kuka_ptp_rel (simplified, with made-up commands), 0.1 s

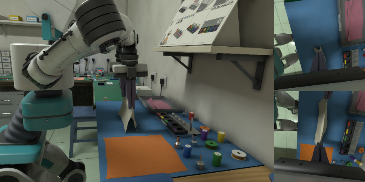R joints 134 55 -115 126 -67 85 -17, 358 -223 113, 7 -1 -100, 99 -13 7, 2. L joints 109 9 -88 98 105 -91 -9, 385 -29 112, 7 -1 -100, 99 -13 7, 2. Torso joints 208. Base. Camera 132 -877 326, 35 91 -21, 94 -34 4

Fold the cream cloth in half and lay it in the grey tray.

R: PTP_REL {A1 1.07, A2 -0.19, A3 1.01, A4 0.33, A5 -0.34, A6 0.33, A7 0.64}
R: GRIP(1.0)
L: PTP_REL {A1 1.25, A2 0.31, A3 0.53, A4 0.74, A5 -0.64, A6 -0.41, A7 0.77}
L: GRIP(2.5)
